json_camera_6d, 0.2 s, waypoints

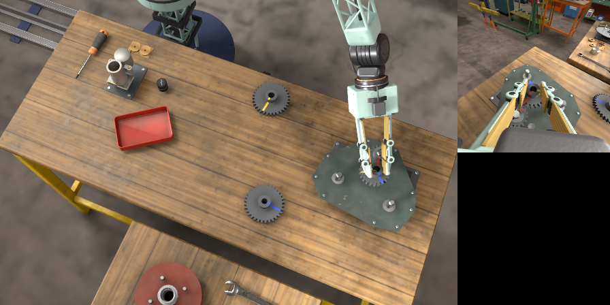R 427 41 1542, 15 94 31, -99 16 0, 37. Camera 1604, -5 -36 -93
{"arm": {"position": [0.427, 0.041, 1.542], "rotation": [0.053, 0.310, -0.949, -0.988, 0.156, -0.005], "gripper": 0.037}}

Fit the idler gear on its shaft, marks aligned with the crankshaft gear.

{"arm": {"position": [0.427, 0.044, 1.551], "rotation": [0.054, 0.309, -0.950, -0.988, 0.157, -0.005], "gripper": 0.026}}
